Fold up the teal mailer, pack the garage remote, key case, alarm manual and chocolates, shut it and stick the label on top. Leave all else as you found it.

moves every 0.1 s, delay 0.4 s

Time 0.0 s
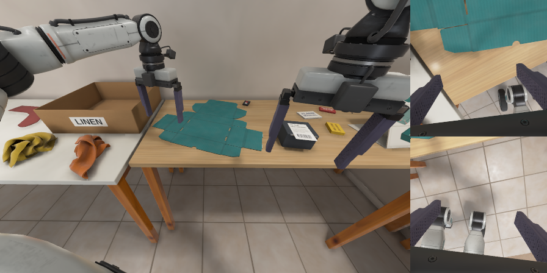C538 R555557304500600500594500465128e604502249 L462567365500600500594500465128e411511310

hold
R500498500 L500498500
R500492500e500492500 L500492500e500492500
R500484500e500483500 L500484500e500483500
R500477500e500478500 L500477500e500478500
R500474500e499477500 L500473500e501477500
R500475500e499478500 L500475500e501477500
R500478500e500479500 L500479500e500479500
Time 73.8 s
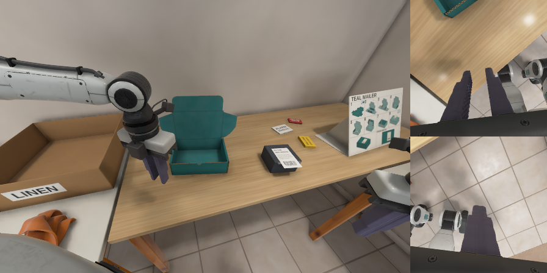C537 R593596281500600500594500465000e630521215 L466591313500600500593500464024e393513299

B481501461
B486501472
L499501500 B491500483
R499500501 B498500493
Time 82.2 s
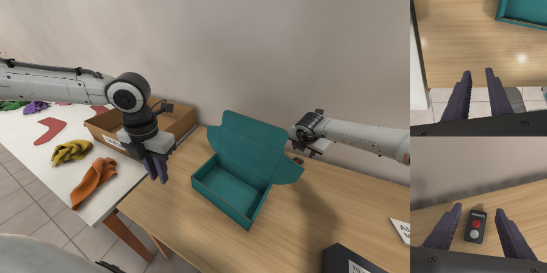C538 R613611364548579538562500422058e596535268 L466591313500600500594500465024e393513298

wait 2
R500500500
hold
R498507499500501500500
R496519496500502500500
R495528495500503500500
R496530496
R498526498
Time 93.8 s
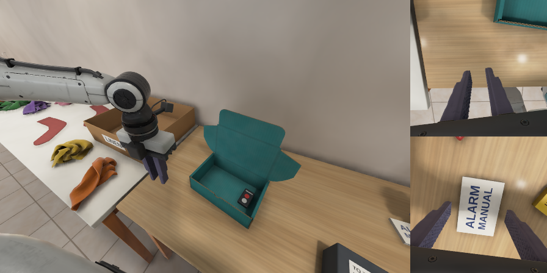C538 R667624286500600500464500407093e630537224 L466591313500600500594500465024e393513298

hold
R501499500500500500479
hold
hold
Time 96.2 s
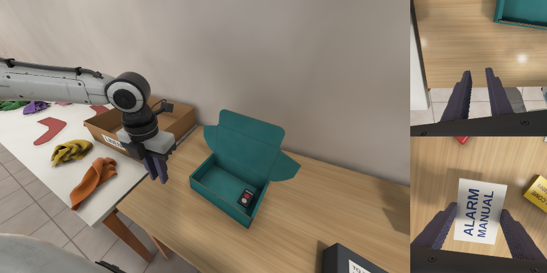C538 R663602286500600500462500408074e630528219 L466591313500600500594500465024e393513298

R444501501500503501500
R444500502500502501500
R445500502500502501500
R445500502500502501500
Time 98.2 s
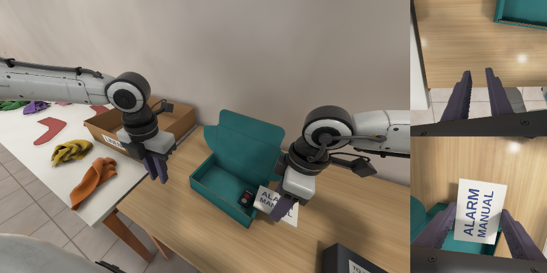C538 R548600302501600499446500416074e604513257 L466591313500600500594500465024e393513298

R460499538501502500500
R461500538501502500500
R463504535501502500500
R475521524501502500500
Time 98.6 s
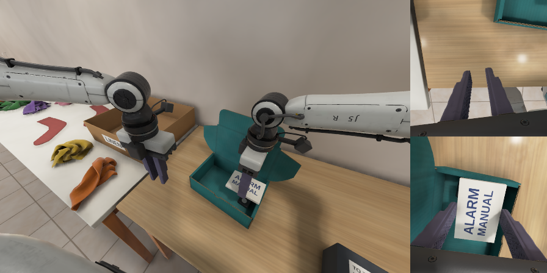C538 R527600320500600499443499418074e585517270 L466591313500600500594500465024e393513298

R489539513
R499550505e493524505
R501551502
R501535500
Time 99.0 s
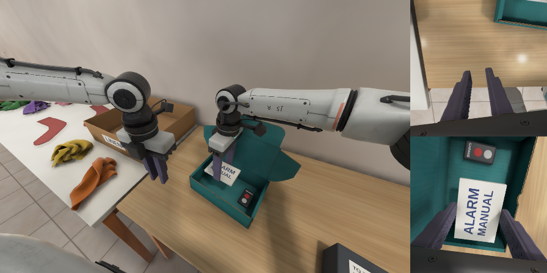C538 R515604331500600499441499419074e565525278 L466591313500600500594500465024e393513298

R501517500
R501508501
R500507500500500500510
R500505500
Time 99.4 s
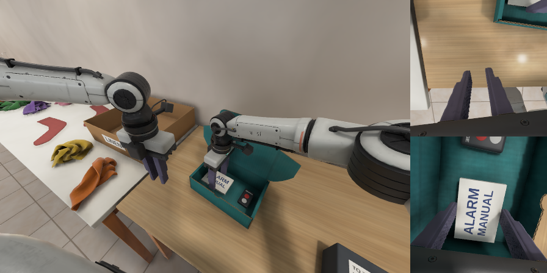C538 R514624332500600499441499419074e562535279 L466591313500600500594500465024e393513298

hold
hold
hold
hold
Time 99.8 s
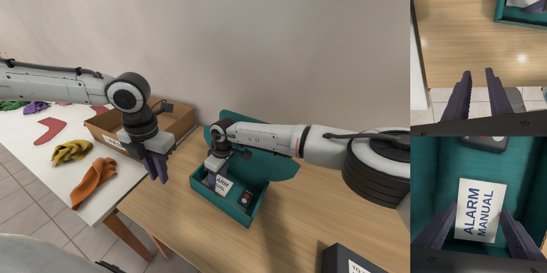C537 R514626333500600500441500419075e562536280 L466591313500600500594500465024e393513299

hold
hold
hold
hold
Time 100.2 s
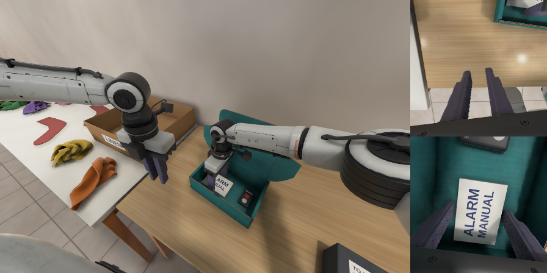C538 R514627333500600500441500419084e562537280 L466591313500600500594500465024e393513298

R500476500
R500453500
R501444500500499500500
R503448497500497500489
R515464486500493500500
R530482473500490500500
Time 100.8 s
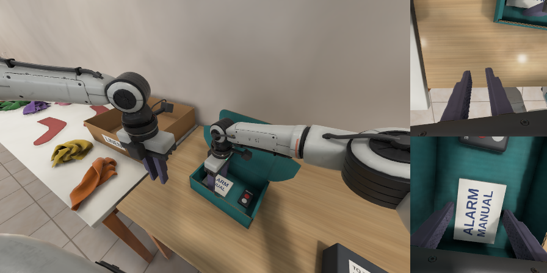C538 R514617333500600500441500419084e563531279 L466591313500600500594500465024e393513298

R539494465499488500500
R541498463499488500500
R541501463499488500500e548490475
R541501462499488500500e544492473
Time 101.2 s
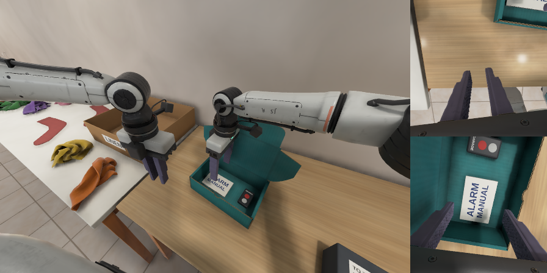C538 R520601327500600501449501414074e574520275 L466591313500600500594500465024e393513298

R542501462499488500500e543496470
R542501462499488500500e541498467
R542501463499489499500
R542502463498489499500
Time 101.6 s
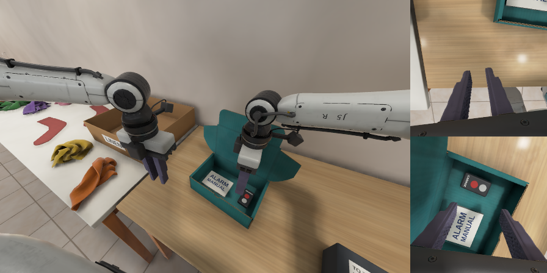C538 R536600313500600501463501407073e595515264 L466591313500600500594500465024e393513298

R544502465498488500500
R547501469499488500500
R549501473499488499500e528507453
R550501476499488499500e523509453
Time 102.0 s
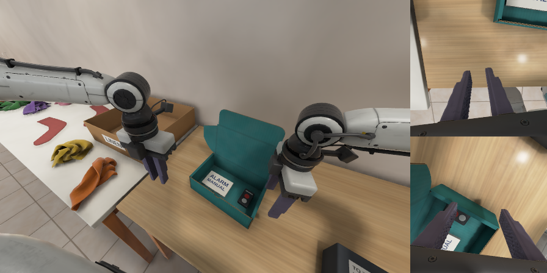C538 R556600295500600501482501402073e613515248 L466591313500600500594500465024e393513298

R550500478499488500500e520512451
R551500478499489500500
R551500478500489499500
R551500478500488499500
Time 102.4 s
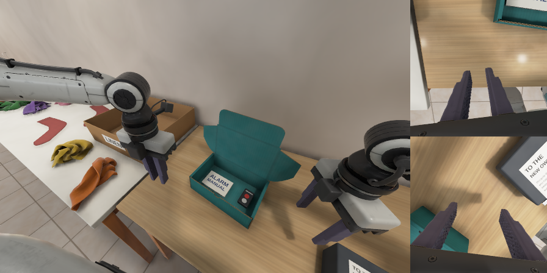C538 R577600283500600501500501400073e626519227 L466591313500600500594500465024e393513298

R552500479499488499500
R552500479499488499500
R551500479500488499500
R551500479500489499500
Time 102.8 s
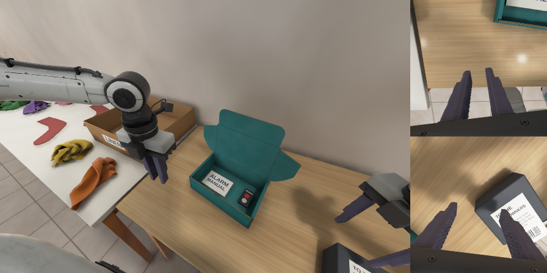C538 R596600274499600501515501401073e632527205 L466590313500600500594500465024e393513298

R552500479500489499500
R551500479499488499500
R551500479499488499500
R551501479500488499500
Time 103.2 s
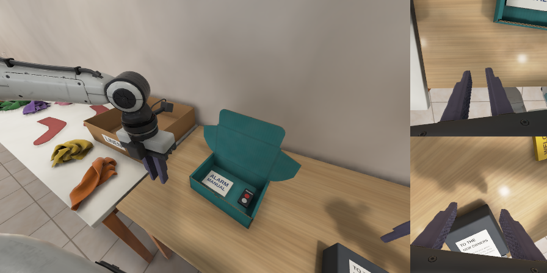C538 R621600264499600501534501406073e632535189 L466590313500600500594500465024e393513298

R551502479500488499500
R548507480500488499500
R536523486500488499500
R522536492500489499500
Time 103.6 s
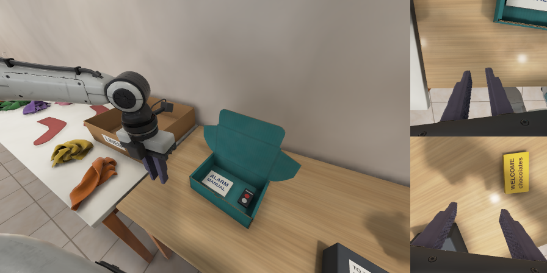C538 R641600256499600500549501413073e630539181 L466590313500600500594500465024e393513298

R510527497499493498500
R502510499
hold
hold
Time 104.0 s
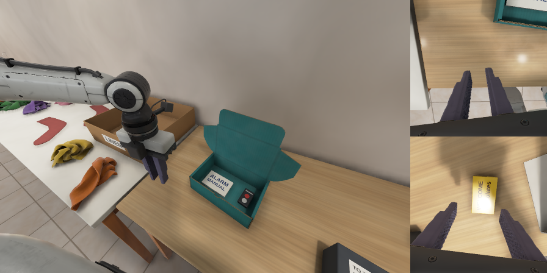C538 R658607248499600500563501423073e629540179 L466590313500600500594500465024e393513298

R500513502
R499526503
R499531501
R500528501
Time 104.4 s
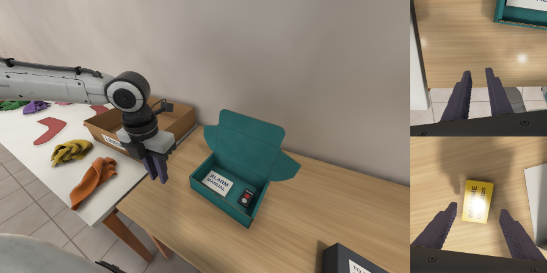C538 R660612248500600499566499425073e630540179 L466590313500600500594500465024e393513298

R500521500
R499513500501500500500
R499506500
R500502500
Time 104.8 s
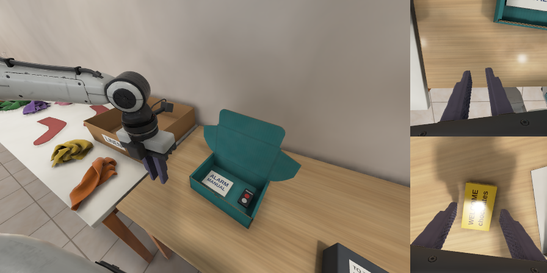C538 R659622248500600499566499425073e630541181 L466590313500600500594500465024e393513298

hold
R500500500500500500479
hold
hold
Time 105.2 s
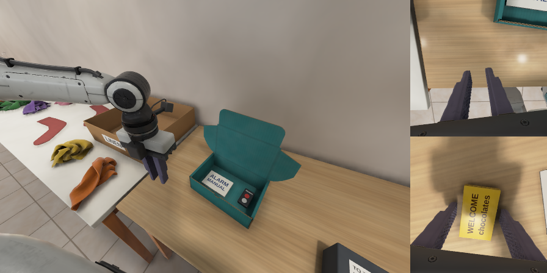C538 R659627248500600500566500425073e630541182 L466590313500600500594500465024e393513298

hold
hold
hold
hold
R500500500500500500496
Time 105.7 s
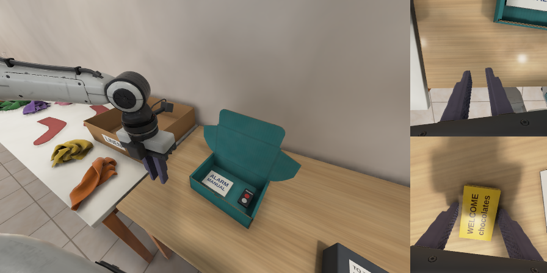C538 R659627248500600500566500425055e630541182 L466590313500600500594500465024e393513298

R500499500
R500493500
R500485500
R500473500
R500466500
R500476500
hold
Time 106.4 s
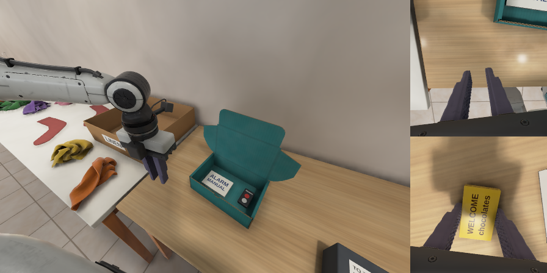C538 R659623248500600500566500425056e630541181 L466590313500600500594500465024e393513298

hold
R500500500
R500496500500501500500
R499477501500505500500
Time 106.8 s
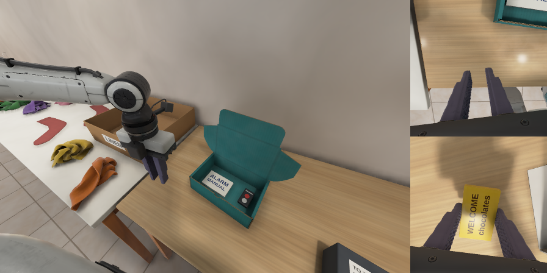C538 R659615248500600500566500425056e630541179 L466590313500600500594500465024e393513298

R495459503500509500500
R478464509500511500500
R460480517499512501500
R451492521499512501500
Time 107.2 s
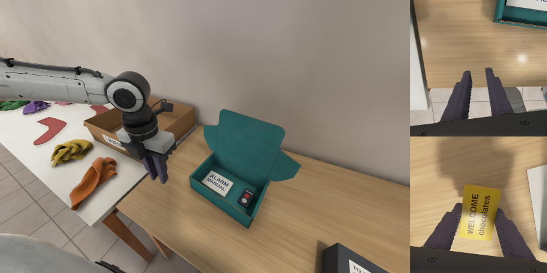C538 R659608249500600500562500422056e629540179 L466590313500600500594500465024e393513298

R449498521500511501500
R449500521500511501500
R448501521500511501500e504491519
R449501522501512501500e503489522
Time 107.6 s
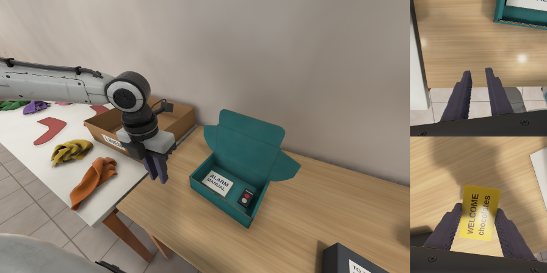C538 R642600256501600499548499412056e630539181 L466591313500600500594500465024e393513298

R449500522501512501500e503487527
R449499522500511501500
R449499521500511500500
R449500521500512501500
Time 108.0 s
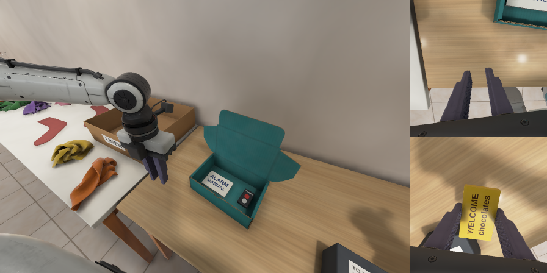C538 R620601265500600500532500405055e632536190 L466591313500600500594500465024e393513298

R449500521501512501500
R449500522501512501500
R449500522500512501500e488486549
R449500522500511501500e484484549
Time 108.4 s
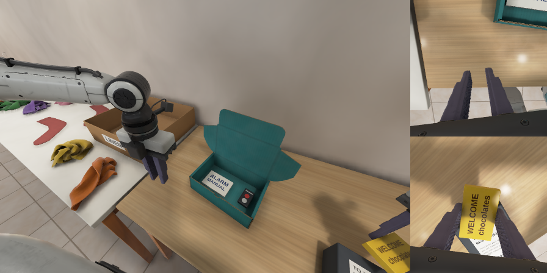C538 R600600273501600499518499402055e632530206 L466590313500600500594500465024e393513298

R450500522501511500500
R451500524501512500500
R452500527500512501500
R455499531500512501500
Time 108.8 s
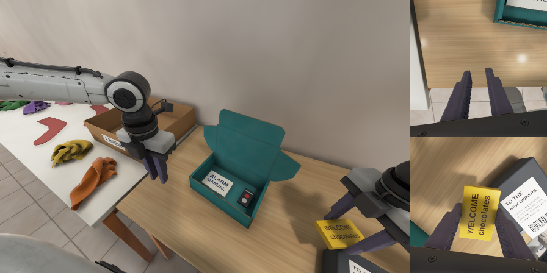C538 R578600282500600499500499400055e627524227 L466590313500600500594500465024e393513298

R457499534501511500500e466496542
R458500536501511500500e463496539
R459500537501511501500e461498535
R460500537501511501500
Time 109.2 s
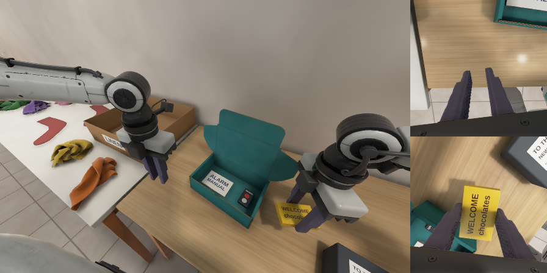C538 R555600296500600499480499402055e615521248 L466590313500600500594500465024e393513298

R460500537501512500500
R459499538501512500500
R459499538502511500500
R460500537502511500500
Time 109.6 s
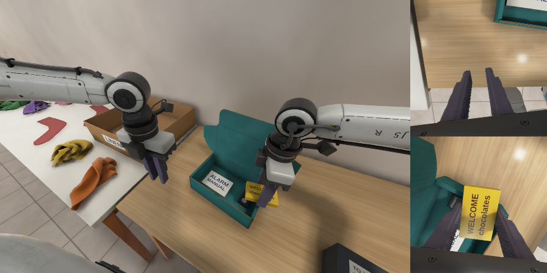C538 R537600312500600499464499407056e597520265 L466590313500600500594500465024e393513298

R462503536501511500500
R472516528501510500500
R483532518501508500500
R494545509
